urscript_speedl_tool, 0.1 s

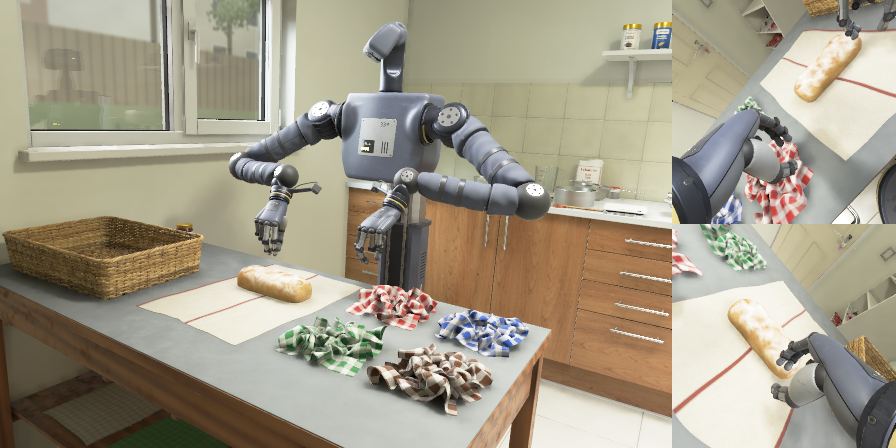R -157 372 1394, 0 100 0, -30 0 -95, 28, tips 15 25 124, 24 68 126, 6 68 125, -10 40 66, -21 39 60. L 105 353 1281, 1 100 0, 79 0 62, 29, tips 15 -24 125, 24 -67 126, 6 -68 125, -10 -40 66, -21 -39 60. Base. Camera 463, 1 21 98, 100 -4 0

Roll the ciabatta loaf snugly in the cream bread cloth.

speedl(in_tool([-0.038, -0.097, 0.016, 0.03, 0.00, -0.32]), a=5) # right
rq_move(190) # right
set_thumb([-0.010, -0.012, 0.010]) # right
set_index([0.000, 0.026, 0.000]) # right
set_middle([0.000, 0.014, 0.010]) # right
set_ring([0.000, 0.000, 0.020]) # right
set_little([0.000, 0.000, 0.000]) # right
speedl(in_tool([0.069, 0.005, 0.049, 0.00, 0.00, 0.37]), a=5) # left
rq_move(194) # left
set_thumb([0.000, 0.054, 0.020]) # left
set_index([0.010, -0.045, 0.010]) # left
set_middle([0.000, -0.034, 0.020]) # left
set_ring([-0.010, 0.000, 0.010]) # left
set_little([0.010, 0.000, 0.010]) # left
set_base([0.000, 0.000, 0.00])
